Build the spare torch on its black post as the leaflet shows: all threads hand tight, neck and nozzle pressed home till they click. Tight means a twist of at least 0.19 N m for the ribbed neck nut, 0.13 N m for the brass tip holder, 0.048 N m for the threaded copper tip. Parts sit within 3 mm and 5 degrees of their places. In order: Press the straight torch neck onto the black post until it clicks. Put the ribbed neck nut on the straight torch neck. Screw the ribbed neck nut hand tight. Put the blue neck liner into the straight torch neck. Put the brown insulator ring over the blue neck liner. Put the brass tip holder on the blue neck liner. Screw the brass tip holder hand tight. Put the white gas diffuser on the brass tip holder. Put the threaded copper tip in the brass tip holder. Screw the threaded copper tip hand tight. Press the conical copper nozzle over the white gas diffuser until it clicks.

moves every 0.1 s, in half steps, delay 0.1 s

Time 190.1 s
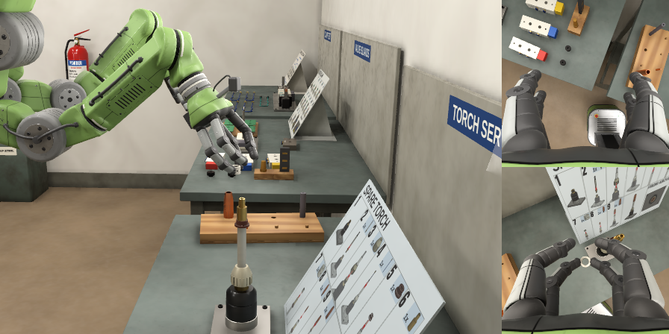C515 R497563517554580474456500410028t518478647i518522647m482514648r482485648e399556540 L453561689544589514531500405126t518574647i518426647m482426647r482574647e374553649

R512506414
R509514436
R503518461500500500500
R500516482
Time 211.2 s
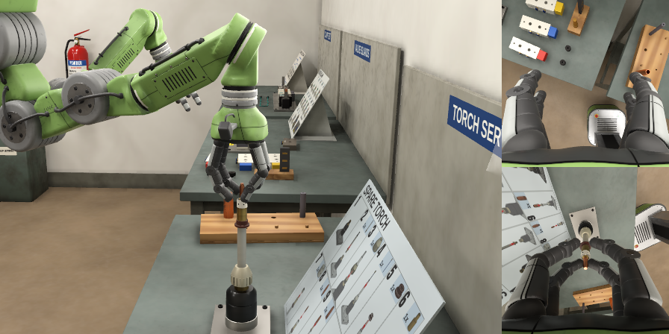C515 R496570493500600500406500534013t518486647i518514647m482510645r482490645e429533521 L453561688544589514531500405126t518574647i518426647m482426647r482574647e374553649

R485498514500620500500e491506509
R488498517500620500500e493506508
R493498517501622502500e495502509
R496498520501622502500e497500508
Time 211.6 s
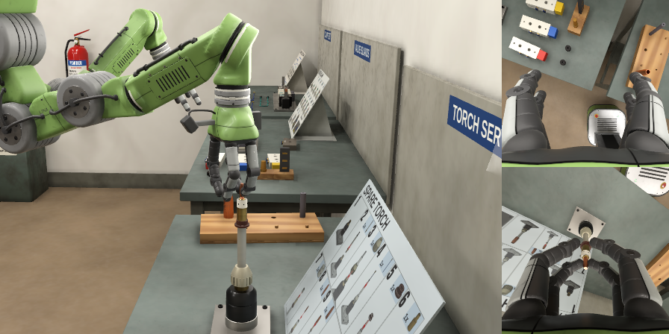C515 R494570496500600500463501593013t518486647i518514647m482510645r482490645e427535523 L453561688544589514531500405126t518574647i518426647m482426647r482574647e374553649

R498498519500622500500e500498509
R504498518500620500500e502500508
R508498516500620500500e505498506
R510498515500622500500e509500505
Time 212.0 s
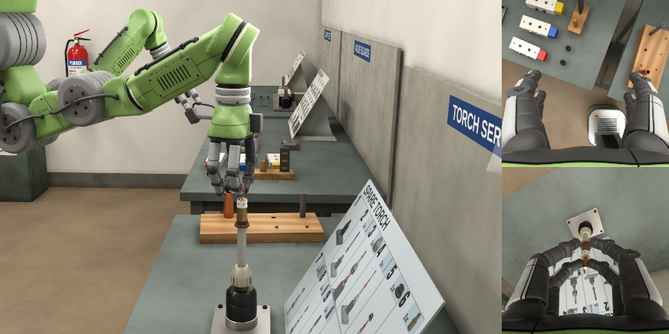C515 R494570500500600500546500589013t518486647i518514647m482510645r482490645e426535525 L453561689544589514531500405126t518574647i518426647m482426647r482574647e374553649

R512498512500622500500e511500504
R515498508500620500500e515502499
R516498506502620499500e517502499 Le503498501
R516498501499614498500e516502497 Le500496500
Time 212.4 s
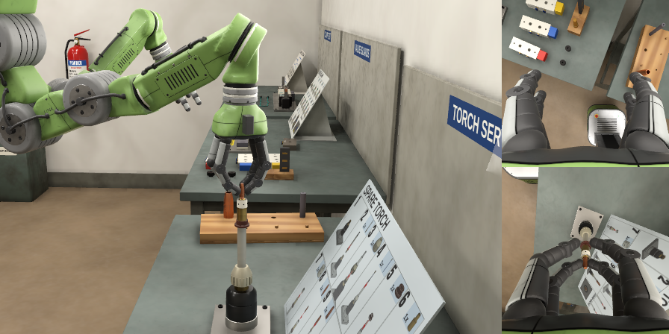C515 R497570502499600500597501523013t518486647i518514647m482510645r482490645e428535525 L453561689544589514531500405126t518574647i518426647m482426647r482574647e374553649

R514498498499604498500
R510498497499578498500
R504498498500550500500
R500498500500524500500
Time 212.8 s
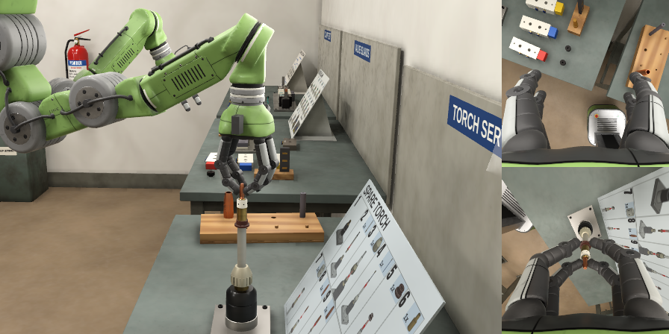C515 R500570502500600500591500460013t518486647i518514647m482509645r482489645e431535524 L453561688544589514531500405126t518574647i518426647m482426647r482574647e373553649

hold
hold
Rm500489495r500512495
R498498501499496498500m500496499r500504499
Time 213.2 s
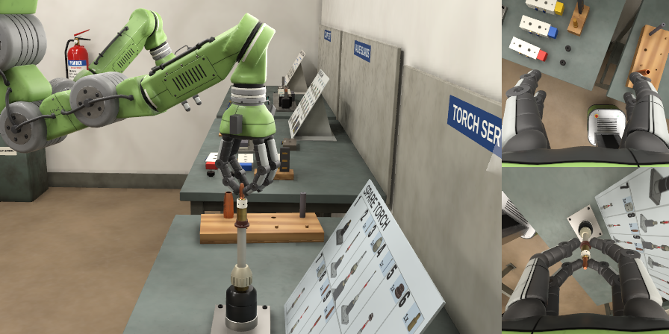C515 R500570501499600500589500454013t518486647i518514647m482509645r482489645e432535524 L453561688544589514531500405126t518574647i518426647m482426647r482574647e373553649

R495498503500480500500t500499500i500501500m500501500r500499500e495490503 Le505504502
R490498503500456500500t500498500i500502500r500499500
R486498502500424500500t500497500i500503500m500502500r500498500
R483498501500398500500t500497500i500503500m500502500r500498500
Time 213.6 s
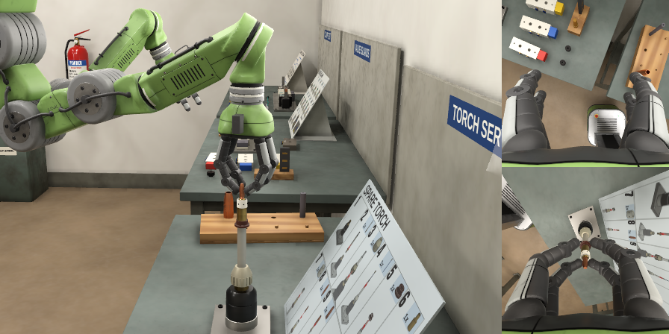C515 R499570502500600500596500473015t518484647i518515647m482511645r482487645e431534525 L453561688544589514531500405126t518574647i518426647m482426647r482574647e374553649

R479498499500384500500i500503500m500503500r500498500e484494503
R480498496500380500500m500502500e487504500
R480498492500380500500m500503500r500498500e490506498
R484498490501380502500m500504501r500497501e492502497
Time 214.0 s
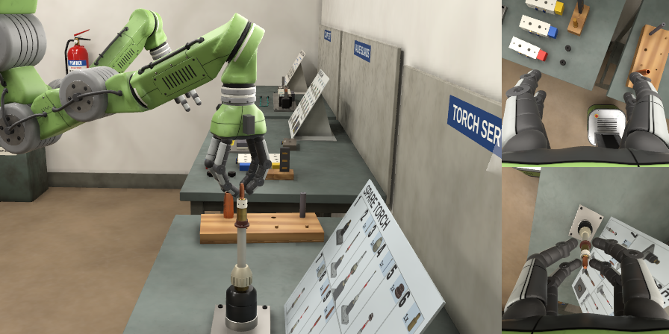C515 R496570501500600500586500551021t518482647i518518647m482514645r482485645e427533525 L453561688544589514531500405126t518574647i518426647m482426647r482574647e374553649

R487498486501378502500m500504501r500497501e496498495
R490498485500378500500e497498495
R494498483500380500500m500502501e499500494
R496500482500378500500r500499500e503500492
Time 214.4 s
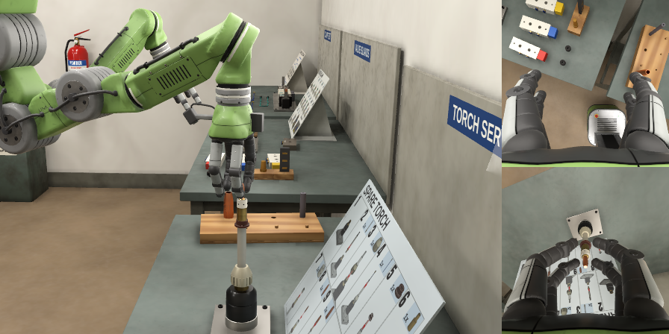C515 R494570498500600500518500598021t518482647i518519647m482517646r482483646e425533524 L453561688544589514531500405126t518574647i518426647m482426647r482574647e374553649

R500498482500378500500e507498492
R504498485500378500500e509496491
R508498485500380500500e512496492
R512498488499380498500e513496494
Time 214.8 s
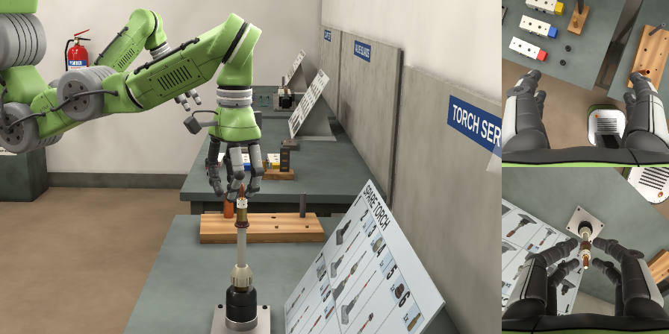C515 R494570495499600500437499578021t518482647i518519647m482518647r482482646e427532523 L453561688544589514531500405126t518574647i518426647m482426647r482574647e374553649

R514498491499378498500e514496493
R513498496499378498500e515496495
R515498499500378500500e514496498
R515498504499380498500e515496499
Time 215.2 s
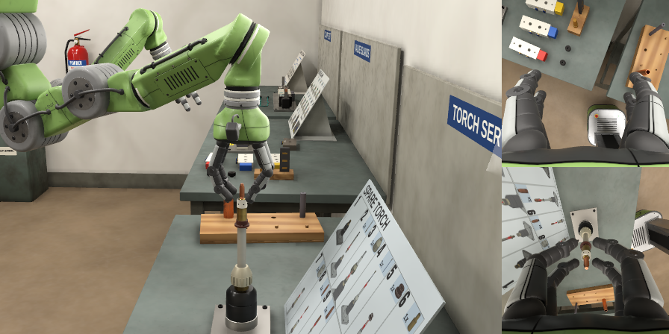C515 R498570493500600500400500503021t518482647i518519647m482518647r482482646e430531521 L453561688544589514531500405126t518574647i518426647m482426647r482574647e374553649

R515496508499380498500e513496500
R512496512499380498500e512498503
R509498514500386500500e511500504
R506498513500396500500e508498503
